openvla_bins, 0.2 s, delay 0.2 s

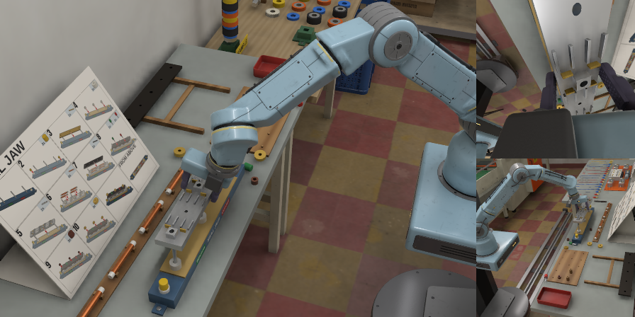R -53 76 1253, -24 67 70, -91 -40 8, 57. Base. Camera 1003, 0 -75 -66

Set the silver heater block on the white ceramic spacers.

128 131 130 128 128 128 165 128 128 128
